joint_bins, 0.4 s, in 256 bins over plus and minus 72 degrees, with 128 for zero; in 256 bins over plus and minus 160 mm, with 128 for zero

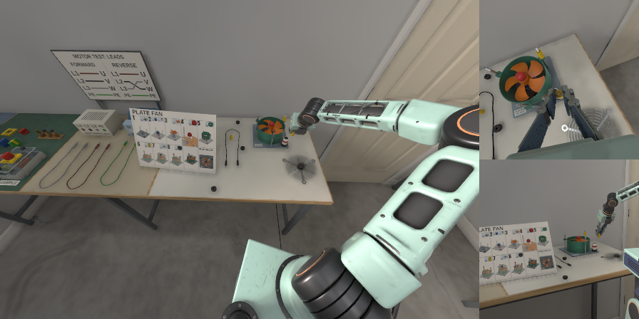R joints 38 61 66 102 -98 42 -116, 682 80 145, 56 9 -82, 16 -99 1, 17. Torso joints 442. Base. Camera -8 158 709, 59 19 -79, 30 -95 0

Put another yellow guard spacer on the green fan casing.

117 124 134 127 136 133 125 16 129 128 128 128
